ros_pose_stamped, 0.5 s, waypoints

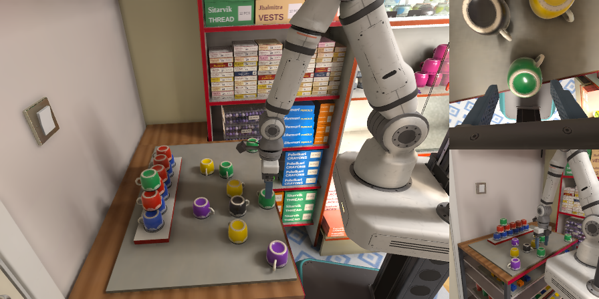R 385 39 887, 0 0 -100, 11 -99 0, 68. Base. Camera 366 706 1441, 20 -83 -53, -98 -21 -4
pose: {position: {x: 0.3854, y: 0.0393, z: 0.8868}, orientation: {x: -0.998, y: -0.055, z: 0.001, w: 0.001}}
gripper: {position: 0.0679}
base: {forward: 0.0000, left: 0.0000, turn_left: 0.000}

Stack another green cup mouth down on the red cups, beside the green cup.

pose: {position: {x: 0.3861, y: 0.0393, z: 0.8521}, orientation: {x: -0.999, y: -0.054, z: 0.001, w: 0.001}}
base: {forward: 0.0002, left: 0.0000, turn_left: 0.000}
